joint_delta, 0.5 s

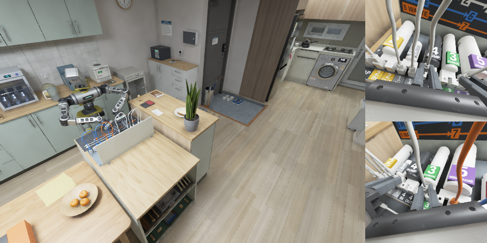R joints 81 24 -96 86 -143 39 58, 618 10 86, 71 42 -57, 51 -86 0, 13. L joints 90 29 -108 95 -151 63 94, 619 114 85, 82 4 -57, 5 -100 0, 13. Torso joints 347. Base. Camera 1972 -505 1151, -53 60 -60, 75 66 0

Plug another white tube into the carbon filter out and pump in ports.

R498500500498498498499487 L498501499501497500502487
